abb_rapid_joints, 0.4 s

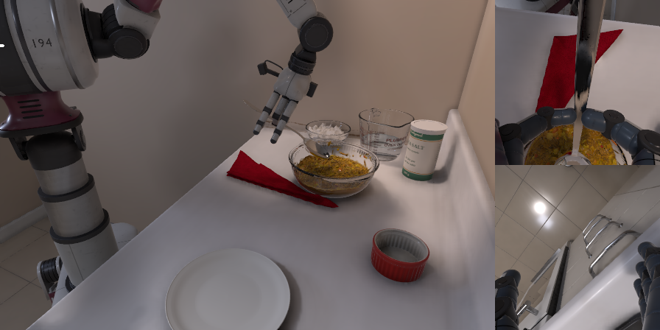R joints 114 10 34 88 -54 -45 -40, 544 -121 53, 0 0 -100, 0 100 0, 126, tips 0 -75 145, 23 74 147, 0 74 147, -23 74 147. L joints 144 27 -55 105 11 -54 -112, 227 569 157, -27 -24 -93, -72 70 3, 4, tips 0 13 129, 23 -94 136, 0 -9 130, -23 -94 136. Torso joints 311. Camera 918 251 426, -84 28 -46, 33 94 -4
T_ROB_R: MoveAbsJ [113.8,10.2,33.6,88.1,-53.6,-44.7,-40.1], vmax, fine, tool0;
T_ROB_R: g_MoveTo 126.1;
T_ROB_R: Set_thumb [0.0,-75.3,145.1];
T_ROB_R: Set_index [23.0,73.6,146.7];
T_ROB_R: Set_middle [0.0,73.6,146.7];
T_ROB_R: Set_ring [-23.0,73.6,146.7];
T_ROB_L: MoveAbsJ [144.2,27.2,-54.7,104.7,10.8,-54.4,-112.2], vmax, fine, tool0;
T_ROB_L: g_MoveTo 4.2;
T_ROB_L: Set_thumb [0.0,13.3,128.7];
T_ROB_L: Set_index [23.0,-94.1,136.2];
T_ROB_L: Set_middle [0.0,-8.7,130.5];
T_ROB_L: Set_ring [-23.0,-93.5,136.4];
Set_torso [311.0];

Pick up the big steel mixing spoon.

T_ROB_R: MoveAbsJ [113.8,10.1,33.6,88.0,-53.5,-44.8,-40.1], vmax, fine, tool0;
T_ROB_L: MoveAbsJ [143.0,28.0,-53.8,103.7,10.8,-54.5,-111.9], vmax, fine, tool0;
T_ROB_L: g_MoveTo 0.0;
T_ROB_L: Set_thumb [0.0,10.5,126.8];
T_ROB_L: Set_index [23.0,-94.2,136.1];
T_ROB_L: Set_middle [0.0,-4.6,127.9];
T_ROB_L: Set_ring [-23.0,-94.2,136.1];
